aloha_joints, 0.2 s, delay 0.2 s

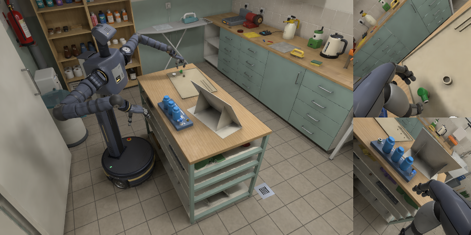R joints 125 89 -114 111 115 -68 -36, 432 -363 1093, 0 0 -100, 56 83 0, 96, tips 15 -12 123, 21 106 124, 4 106 125, -13 107 122, -28 104 102. L joints 66 102 -91 89 73 -32 36, 391 690 928, 0 0 -100, -82 -57 0, 50, tips 15 -14 124, 24 -79 125, 6 -79 125, -10 -40 66, -21 -39 60. Torso joints 729. Base. Camera 994 -1260 1930, -26 73 -63, 96 29 -5
[1.151, 1.776, -1.586, 1.546, 1.268, -0.566, 0.633, 0.52, 0.015, -0.014, 0.124, 0.024, -0.079, 0.125, 0.006, -0.079, 0.125, -0.010, -0.040, 0.066, -0.021, -0.039, 0.060, 2.179, 1.555, -1.998, 1.939, 2.009, -1.194, -0.625, 1.00, 0.015, -0.012, 0.123, 0.021, 0.106, 0.124, 0.004, 0.106, 0.125, -0.013, 0.107, 0.122, -0.028, 0.104, 0.102, 0.729, 0.000, 0.000, 0.000]

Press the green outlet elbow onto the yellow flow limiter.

[1.112, 1.732, -1.642, 1.512, 1.214, -0.480, 0.710, 0.52, 0.015, -0.014, 0.124, 0.024, -0.080, 0.125, 0.006, -0.079, 0.125, -0.010, -0.040, 0.066, -0.021, -0.039, 0.059, 2.179, 1.556, -1.998, 1.939, 2.009, -1.195, -0.626, 1.00, 0.015, -0.012, 0.123, 0.021, 0.106, 0.124, 0.004, 0.106, 0.125, -0.013, 0.107, 0.122, -0.028, 0.104, 0.102, 0.729, 0.000, 0.000, 0.000]
